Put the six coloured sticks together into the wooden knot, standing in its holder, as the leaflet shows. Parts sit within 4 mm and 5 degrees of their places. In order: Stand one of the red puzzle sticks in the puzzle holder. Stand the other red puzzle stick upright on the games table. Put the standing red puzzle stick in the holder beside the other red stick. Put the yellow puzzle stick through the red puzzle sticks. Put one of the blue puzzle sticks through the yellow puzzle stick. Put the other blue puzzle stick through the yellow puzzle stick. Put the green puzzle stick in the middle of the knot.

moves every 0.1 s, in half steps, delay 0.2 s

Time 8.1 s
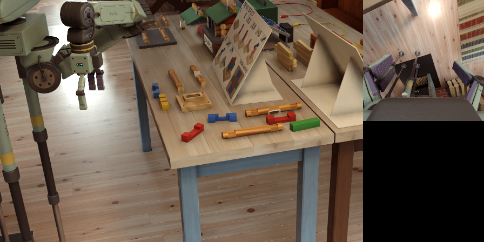C526 R429660610500600500486500401120e459625691

hold
R514506510500496503500
R537516525500490507500
R567528543500480514500
R590538556501470522460e503552584
R601544565501462529460e493548596
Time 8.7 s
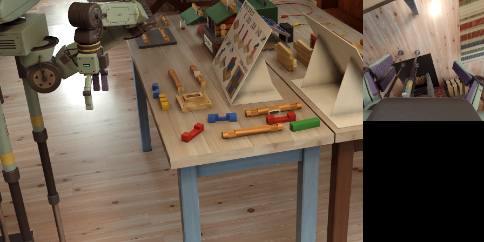C526 R436663615495600500493499400120e460630698

R601544565499456530460e477526598
R601544565496452532460e474528590
R599542562491452531460e480546576
R600542561488452531460
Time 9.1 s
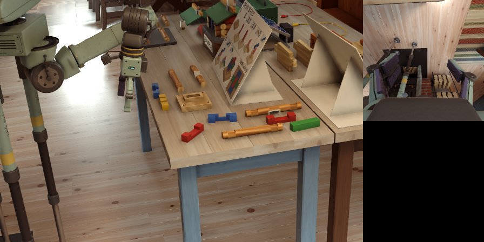C526 R456672629474596494524500403093e457638718

R600542561486450532460
R601542563485450530462
R600542561481452526500
R606544562480454524500
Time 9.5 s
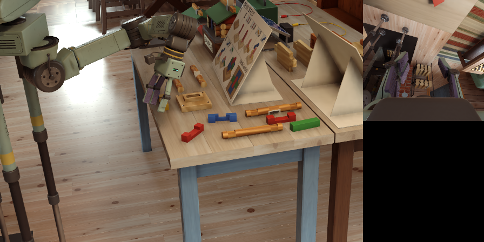C526 R477680642458586472556500417057e453652730

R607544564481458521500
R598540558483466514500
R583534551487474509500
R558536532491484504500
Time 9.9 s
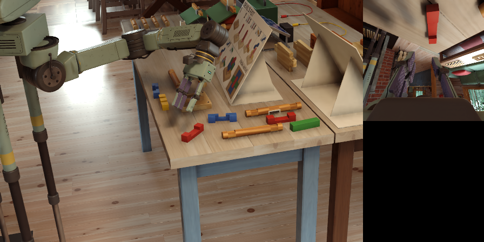C526 R498689655457574448578501437037e451664735

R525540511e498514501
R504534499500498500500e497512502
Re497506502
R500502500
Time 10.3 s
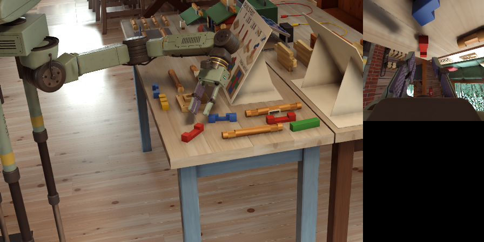C526 R506697659459570442582500443037e451669735

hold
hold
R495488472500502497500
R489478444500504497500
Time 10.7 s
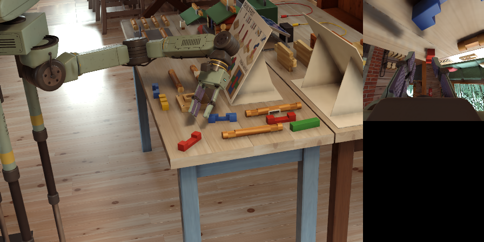C526 R506697659460570442582500443037e451669735

R486474426
R488480432500504500500
R491502457
R497526485
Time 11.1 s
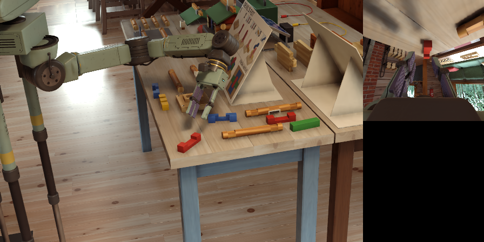C526 R504693646459571443581500441037e455667730

R500526500
R501512502
hold
hold
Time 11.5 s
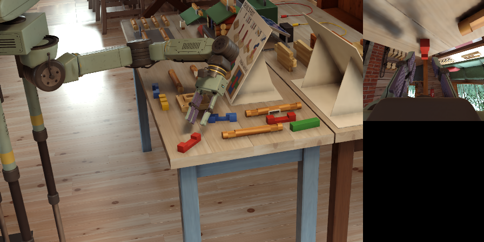C526 R503697645458571443581500441037e455669729

R496518488502498499500
R492534479
R491544477
R492540486
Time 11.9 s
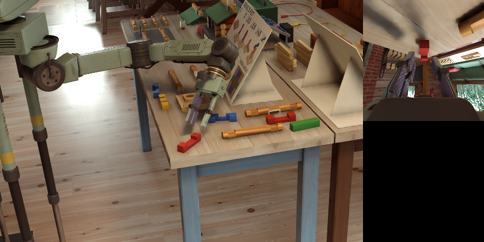C526 R503700642459572443581500441037e455671729

R495528493
R498514497500500500478
R499506498
hold
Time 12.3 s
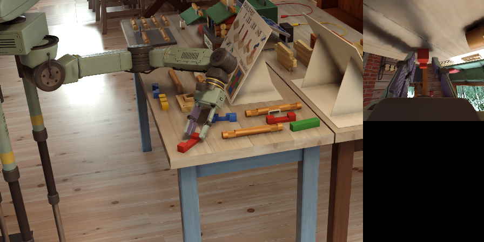C526 R501706640459572443581500441037e455674729

hold
R500500500
hold
hold
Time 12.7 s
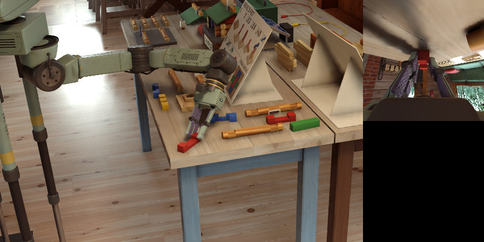C526 R501707640459572443581500441023e455674729

hold
hold
R500474500
R498446501502500499500
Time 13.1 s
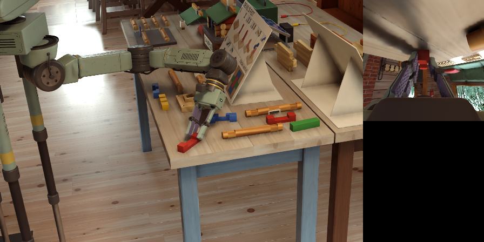C526 R501707640459572443581500441023e455674729

R498424514509506491500e504438502
R498416528518512484500
R498412546531518475500
R497416561539524465500
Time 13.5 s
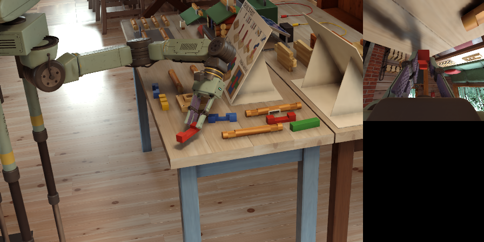C526 R501693643461577449579499438023e455663729

R495430572542528460500
R498444583542530455500
R499460584541530454500
R498474587537528452500
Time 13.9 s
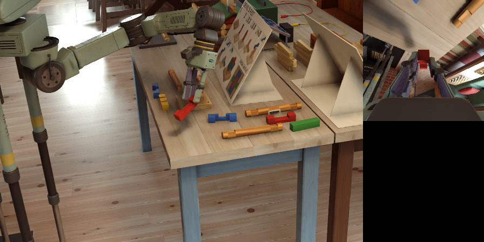C526 R500678657480596481565499424023e451643731

R498484590534528448500
R499492592533528447500
R499498594530530446500
R499502594525528445500
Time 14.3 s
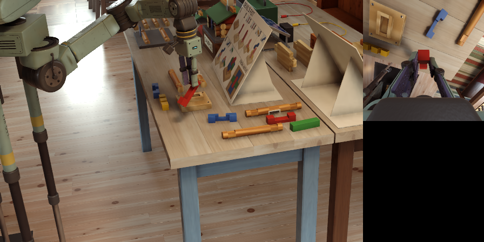C526 R500674676515599507548499412023e438634742

R498504600522528445500
R497506603519528444500
R497512596513524453500
R497516581509518464500
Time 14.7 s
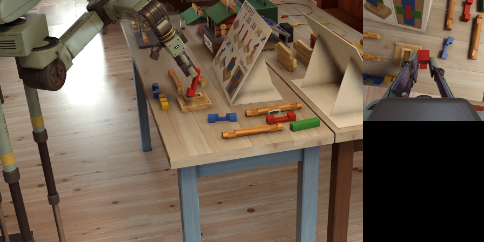C526 R499675696554583516529499404023e414638760

R497526551506510478500
R497534524502504489500
R499526506
R501510502500500500500
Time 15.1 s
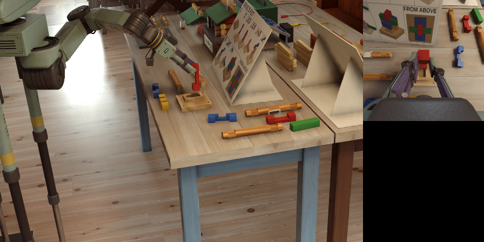C526 R499680708570570514520500402023e398649768

R500500500
hold
hold
R500502500
R501504502
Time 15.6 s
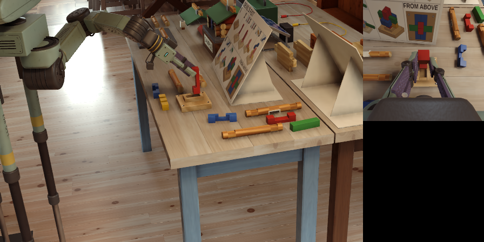C526 R499681708570570514520500402023e398649768

R501508502
R498512501
R498512501
R500512500
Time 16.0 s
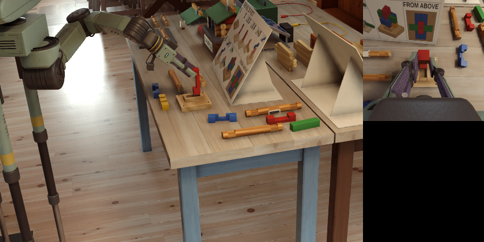C526 R499683708570570514520500402023e398650769

R500512500
R500512500
R501512502
R500510500
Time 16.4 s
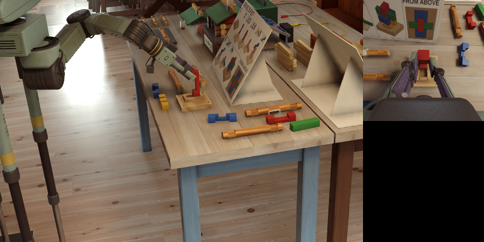C526 R499685708570570514520499402023e398651769

R500510500
R500508500500500500512
R500504500
hold
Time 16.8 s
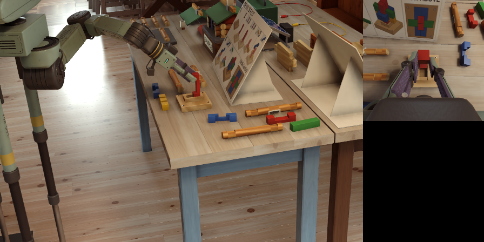C526 R498687709570570514520499402023e398652769

hold
hold
hold
hold
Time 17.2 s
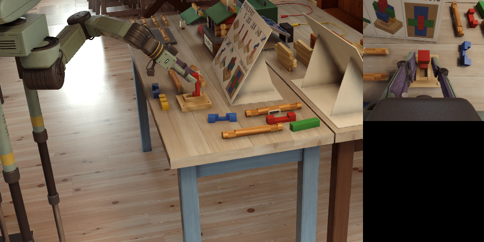C526 R499687709570570513520499402035e398653769

R485478496
R473460493500500500503
R481454487
R506464478
R548476461
